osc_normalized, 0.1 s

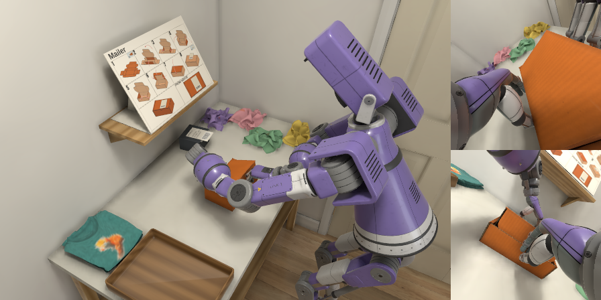R 409 78 849, 36 3 -93, 93 9 36, 4, tips 15 37 124, 21 56 125, 4 58 126, -13 57 122. L 578 102 831, 0 -3 -100, -14 99 -3, 60, tips 15 -9 124, 21 -84 125, 4 -84 126, -12 -85 122. Base. Camera -99 953 1875, 46 -62 -64, -80 -60 1

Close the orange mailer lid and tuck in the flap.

[-0.034, -0.005, 0.008, 0.000, 0.000, 0.000, 0.89, 0.000, 0.000, 0.000, 0.000, 0.000, 0.000, 0.000, 0.000, 0.000, 0.000, 0.000, 0.000, 0.000, 0.000, 0.000, 0.000, 0.000, 0.000, -0.26, 0.000, 0.000, 0.000, 0.000, 0.000, 0.000, 0.000, 0.000, 0.000, 0.000, 0.000, 0.000, 0.000, 0.000, 0.000]
